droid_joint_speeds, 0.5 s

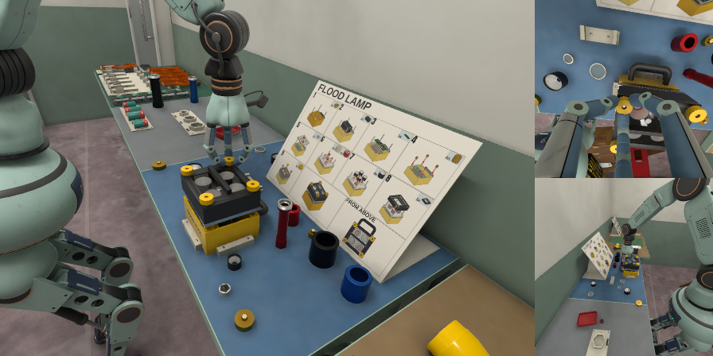R joints 37 22 105 8 45 70, 367 -286 138, 1 0 -100, -38 -92 -1, 17, tips 0 -17 146, 16 7 146, -15 7 145. Torso joints 255. Base. Camera 124 -820 459, 46 71 -53, 85 -52 5

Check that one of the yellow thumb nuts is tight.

[0.00, 0.00, -0.01, 0.00, 0.01, 0.43, 0.88, 0.000, 0.000, 0.000, 0.000, 0.000, 0.000, 0.000, 0.002, 0.002, 0.000, 0.000, 0.000, 0.000]
